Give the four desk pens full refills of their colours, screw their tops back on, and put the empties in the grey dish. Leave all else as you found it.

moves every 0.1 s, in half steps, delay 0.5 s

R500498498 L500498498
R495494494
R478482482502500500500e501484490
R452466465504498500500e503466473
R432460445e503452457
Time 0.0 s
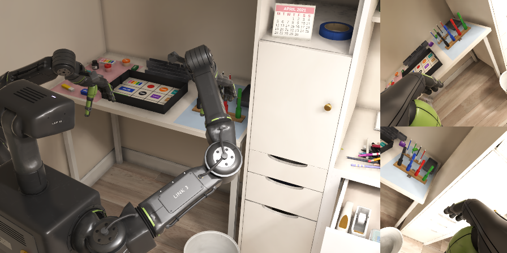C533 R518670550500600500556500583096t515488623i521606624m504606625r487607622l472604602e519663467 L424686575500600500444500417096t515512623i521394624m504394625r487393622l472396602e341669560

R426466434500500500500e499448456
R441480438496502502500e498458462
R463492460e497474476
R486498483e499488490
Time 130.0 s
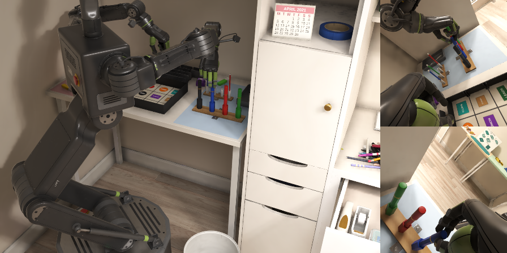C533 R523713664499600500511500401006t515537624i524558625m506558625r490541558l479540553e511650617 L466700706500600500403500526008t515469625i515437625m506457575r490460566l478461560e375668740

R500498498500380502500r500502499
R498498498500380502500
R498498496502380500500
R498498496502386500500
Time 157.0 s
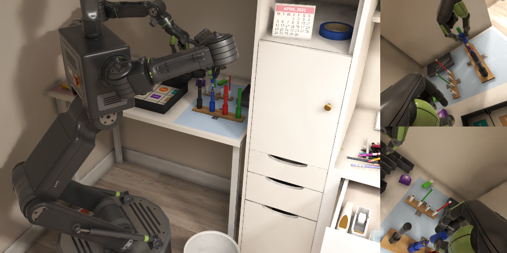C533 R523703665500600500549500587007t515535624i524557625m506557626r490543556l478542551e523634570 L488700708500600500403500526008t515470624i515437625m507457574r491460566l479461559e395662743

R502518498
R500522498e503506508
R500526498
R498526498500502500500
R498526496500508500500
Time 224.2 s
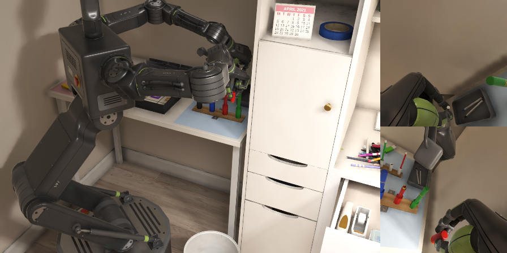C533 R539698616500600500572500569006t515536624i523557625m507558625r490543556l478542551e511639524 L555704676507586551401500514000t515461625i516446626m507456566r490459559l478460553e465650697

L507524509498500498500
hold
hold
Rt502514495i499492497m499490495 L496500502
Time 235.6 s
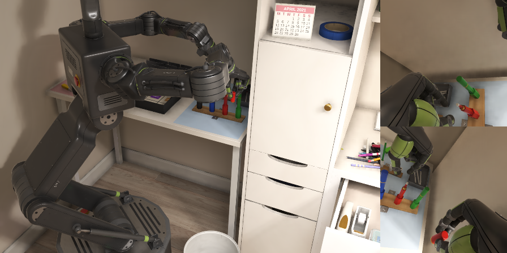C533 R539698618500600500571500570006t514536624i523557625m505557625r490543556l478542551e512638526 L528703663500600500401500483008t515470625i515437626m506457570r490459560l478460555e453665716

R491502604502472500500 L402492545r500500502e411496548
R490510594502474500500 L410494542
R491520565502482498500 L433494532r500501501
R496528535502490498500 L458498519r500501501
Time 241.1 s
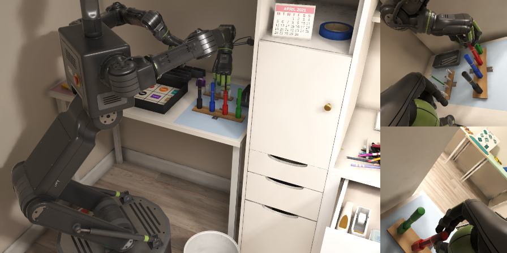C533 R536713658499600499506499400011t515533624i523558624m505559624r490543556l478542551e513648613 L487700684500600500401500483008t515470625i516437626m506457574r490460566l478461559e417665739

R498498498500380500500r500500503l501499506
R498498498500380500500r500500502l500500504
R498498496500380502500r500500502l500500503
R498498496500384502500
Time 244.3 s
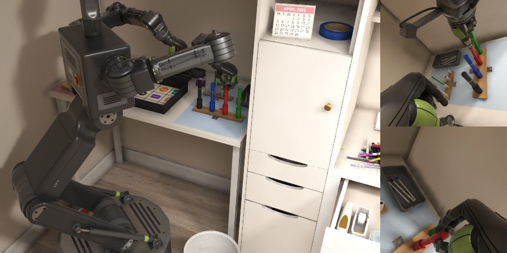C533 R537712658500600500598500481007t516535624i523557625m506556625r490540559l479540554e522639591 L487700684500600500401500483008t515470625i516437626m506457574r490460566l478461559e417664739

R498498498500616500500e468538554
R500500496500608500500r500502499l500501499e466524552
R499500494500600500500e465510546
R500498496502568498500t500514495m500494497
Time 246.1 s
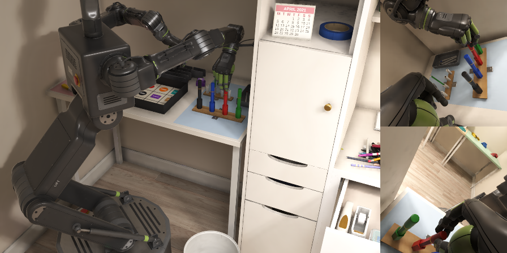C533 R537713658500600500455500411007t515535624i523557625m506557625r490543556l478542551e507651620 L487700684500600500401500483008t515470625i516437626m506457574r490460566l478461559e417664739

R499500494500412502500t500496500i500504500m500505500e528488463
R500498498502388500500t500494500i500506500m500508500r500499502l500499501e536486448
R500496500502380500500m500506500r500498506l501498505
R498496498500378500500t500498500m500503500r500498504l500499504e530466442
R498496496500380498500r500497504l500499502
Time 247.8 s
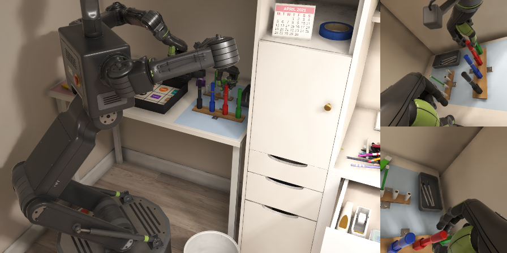C533 R536712658500600500573500568022t515528624i523565625m506565625r490540566l479539559e525638569 L487700683500600500401500483008t515470625i516437626m506457574r490460566l478461559e417664739

hold
hold
hold
hold
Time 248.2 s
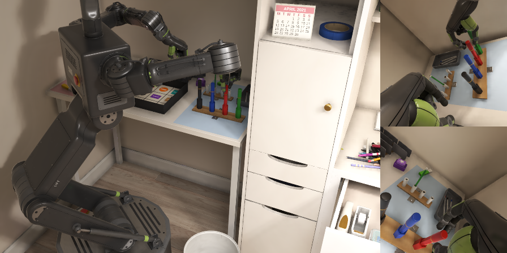C533 R536713658500600500540500592022t515528624i523565625m506565625r490540567l479539559e525638564 L487700683500600500401500483008t515470625i516437626m506457574r490460566l478461559e417664739

R498498500
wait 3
R498496500500502500500t500504500i500495500m500496500
R500494500500504500500
R500496500500504500500i500495500m500495500
R500498498500504500500t500503500i500496500m500495500
R498498498500508500500t499503500
R498498498500514500500
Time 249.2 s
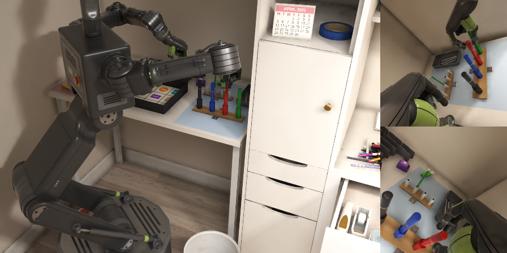C533 R536713658500600500540500592022t515528624i523565625m506565625r490540567l479539559e525638564 L487700683500600500401500483008t515470625i516437626m506457574r490460566l478461559e417664739

R498498498500540500500t500502499i500497499m500499499r500500499e502504514
R498500498500570500500t502509497i499494498m500496498r500500497l500501498
R498500500500588498500t502516495i498491497m500493497l500500497
R498498500498604498500t502516495m500492497r500500497l501500497
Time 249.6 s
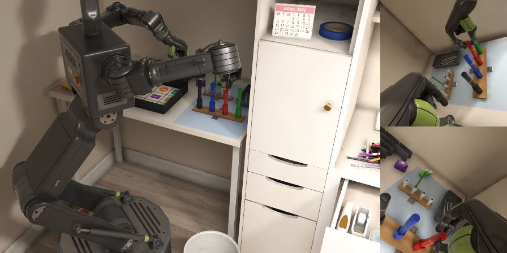C533 R537712658500600500543500590011t515533624i524559626m506559625r490540567l479539559e525638564 L487700683500600500401500483008t515470625i516437626m506457574r490460566l478461559e417664739

R498498500500616500500t502516495i498491497r500500497l501500498
R498498500500620500500m499492497l501501498
R500500498498622500500r499500497l500500498e476510607
R498500498498622500500t502516494l500500498
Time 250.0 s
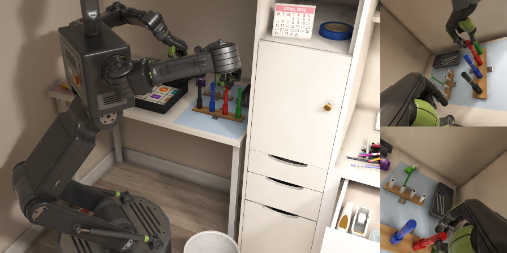C533 R537712658500600500573500569008t515534624i524557625m506557625r491540565l479539558e525638570 L487700683500600500401500483008t515470625i516437626m506457574r490460566l478461559e417664739

R498498498498622500500r500500497l500500498
R498500498500622500500
R498500496500620500500r500501498l500501498e470538572
R498498496500620500500
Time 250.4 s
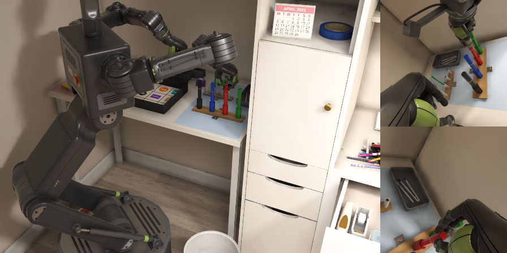C533 R537712658500600501600500492006t515535624i523557625m506556625r491540561l479540555e522639591 L487700683500600500401500483008t515470625i516437626m506457574r490460566l478461559e417664739

R498498498500618500500e466536558
R500500496500608500500r500501499l500501499e466522552
R499500494500598500500e467512548
R500498496502568500500
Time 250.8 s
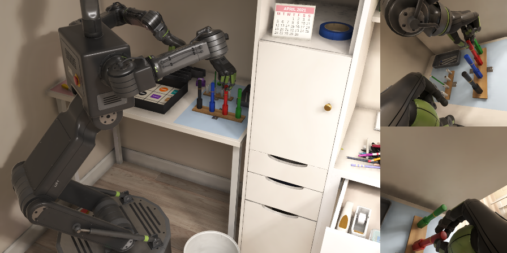C533 R537713658500600500555500416006t516535624i523557625m506556625r490540558l479540553e516646608 L487700684500600500401500483008t515470625i516437626m506457574r490460566l478461559e417664739

R500498498502530498500t501516495m500494497r499501499
hold
hold
Rt500514495r500501500
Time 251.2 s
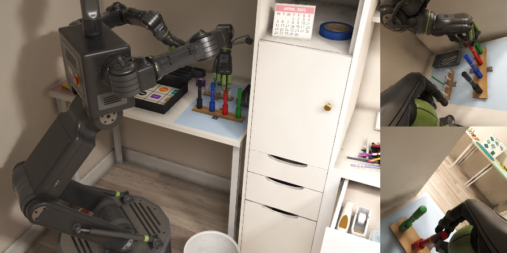C533 R536713658500600499475499403006t516535624i523557625m506556625r490541557l478541551e509651619 L487700684500600500401500483008t515470625i516437626m506457574r490460566l478461559e417664739

Rt500513495i499492497m500495497
Rt500512496
R500500496
Rt500515495i498492497m500494497
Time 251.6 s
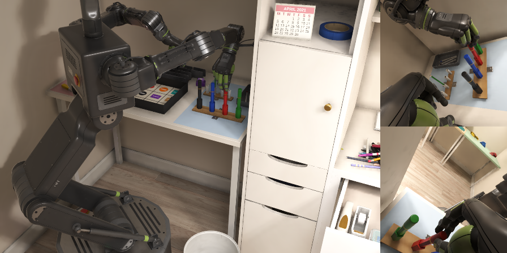C533 R536713658500600500454500411006t516535624i523557625m506556625r490542556l478542551e508652620 L487700683500600500401500483008t515470625i516437626m506457574r490460566l478461559e417664739

Rm500493497
Rt501516494i498491496
R500500496
R500500496500498500500t500510497i499494498m500496498
R500500496500490500500t500502500i499499500m500499500
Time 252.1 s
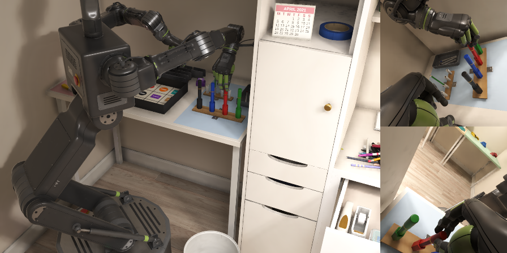C533 R536713658500600500454500411006t516535624i524556625m506556624r490543556l478542551e508652620 L487700684500600500401500483008t515470625i516437626m506457574r490460566l478461559e417664739

R499500494500470500500t500498500i500502500m500501500
R499500494500432500500t500497500i500503500m500504500e517482476
R498500496500396502500t500495500i500508500m500507500r500500501l500500501e531488456
R498496498500382500500t499494500m500508500r500499502l500499504
R500494498502380500500t499497500m500505500r500498506l501497504e532470446
R500496498500380500500m500502501r500499504l500499504
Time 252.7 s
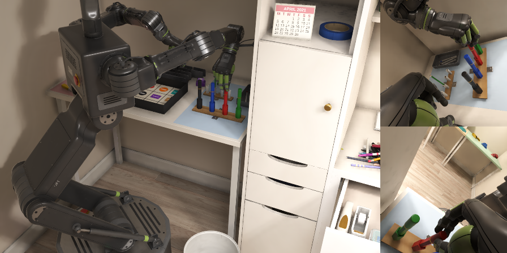C533 R537713658500600500459500409008t516534624i524557625m506557625r490543556l478542551e508650619 L487700684500600500401500483008t515470625i516437626m506457574r490460566l478461559e417664739

R498498498500380500500l500500503
R498498498500380500500r500500502l500500503
R498498498500380500500
R498498496500380500500r500500502l501500502
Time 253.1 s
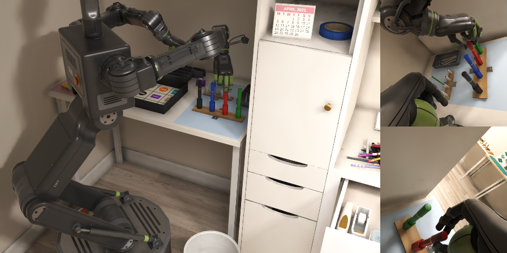C533 R537713658500600500533500405022t515528624i524565625m506564625r490542558l478541553e515645609 L487700684500600500401500483008t515470625i516437626m506457574r490460566l478461559e417664739

R498498496500380502500r500500502
R498498496500380502500r500500502l501500501
R498498496502386502500
R500498498502404500500r500499501e504506429
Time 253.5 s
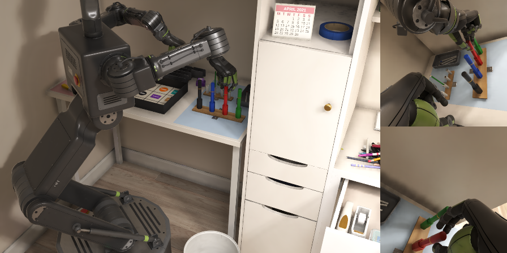C533 R537713658500600500594500467023t515528624i524566625m506565626r490541562l478540557e521638592 L487700684500600500401500483008t515470625i516437626m506457574r490460566l478461559e417664739

R500500498502420500500r500499501
R500500498500430502500
R502498498500454502500
R500498500502482500500
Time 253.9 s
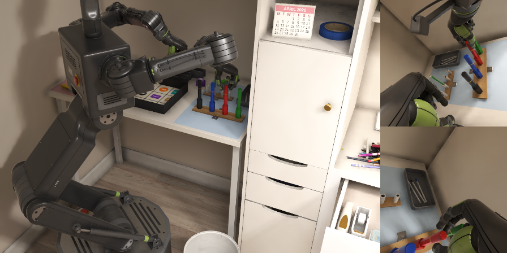C533 R536712658500600499585500553023t515528624i524566625m506565626r490541565l479539559e525638571 L487700683500600500401500483008t515470625i516437626m506457574r490460566l478461559e417664739

R498498500
hold
hold
hold
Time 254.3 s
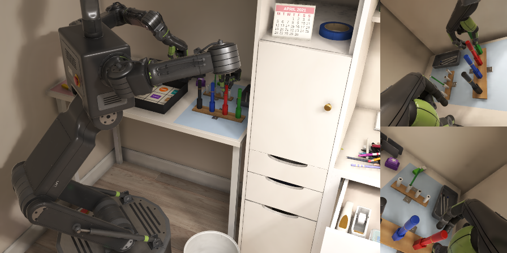C533 R536713658500600499543501590023t515528624i524566625m506565626r490540566l479539559e525638563 L487700683500600500401500483008t515470625i516437626m506457574r490460566l478461559e417664739

hold
R498498500
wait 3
R500496500500502500500t500504500i500495500m500494500
R500496500500504500500
R500496500500504500500i500494500m500494500
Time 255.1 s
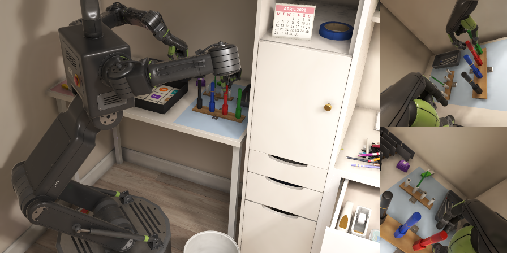C533 R536713658500600500540500592023t515528624i524566625m506565626r490540566l479539559e525639563 L487700683500600500401500483008t515470625i516437626m506457574r490460566l478461559e417664739

R498496498500504500500t500503501i500495500m500496500
R498498498500506500500t500503501
R498498498500514500500t500504500
R498500498500540500500t501506498i499497499m500496498r500500499e505518509
R498500498500570498500t501511496i498494498m499493497r500500497l500500497e507524525
R498500498500588498500t501508497i499495498m499494497
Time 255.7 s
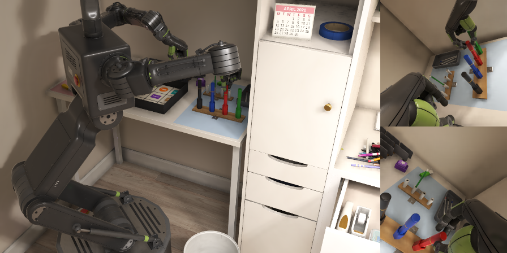C533 R537712658500600500542500591012t515532624i524560626m506559626r490540566l479539559e525638564 L487700683500600500401500483008t515470625i516437626m506457574r490460566l478461559e417664739

R498498500500604500500i499495498r500500497
R498498500500616500500t501509497i499494498r500500497l501501498
R498498500498620500500t501514495i498493497m500494497l501501498
R498498498498622500500t501516494i498492497m500492496r500500497l501501498
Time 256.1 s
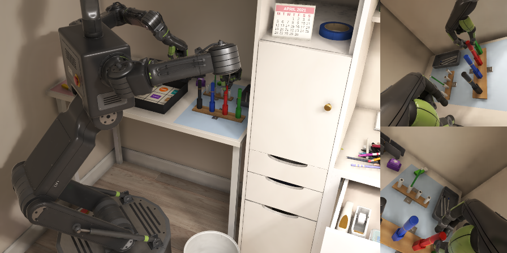C533 R536712658499600500560500580008t515534625i524557626m507557626r490540565l479539559e525641566 L487700683500600500401500483008t515470625i516437626m506457574r490460566l478461559e417664739

R498498498498622498500l500500498
R498498498498622498500t501517494i498491497m500491496r500501497l500500498
R498500498500622500500l500500498e463516587
R500500496500620500500l500501498e460508577
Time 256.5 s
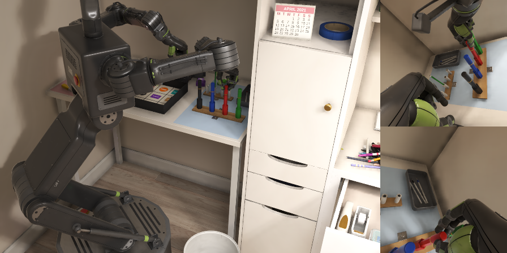C533 R537712658500600501599500514007t515534624i524556625m506556625r490540561l479540555e524642584 L487700683500600500401500483008t515470625i516437626m506457574r490460566l478461559e417664739

R500498498500620500500t501516494i499492497r499501499
R500498498500618500500e466536554
R500500496500608500500t501514495i498493497m499492496r500501499e465524550
R499500494500598500500m499492497r500501499e465510546
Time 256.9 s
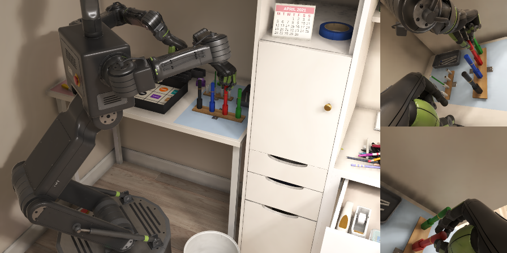C533 R536713658500600500572500431006t515535624i523556625m506556625r490540558l479540553e518646604 L487700684500600500401500483008t515470625i516437626m506457574r490460566l478461559e417664739

R500498498502568498500
R500496500502528498500t501517495i499493498r500501499
R500498496502506500500t501517494m499492496
Rt501516495
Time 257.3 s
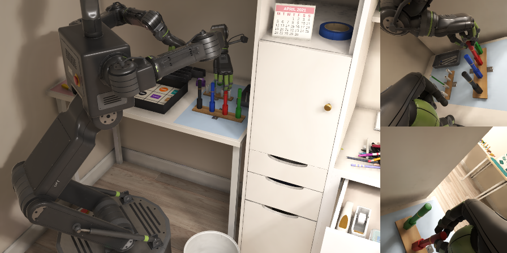C533 R536713658500600499492499400006t515535624i524556625m507556625r490541557l478541551e510651617 L487700684500600500401500483008t515470625i516437626m506457574r490460566l478461559e417664739

Rt501513496m500493497
Rt501511497i499495498m500495498
Rt500509497
Rt500508498i499497499m500496498
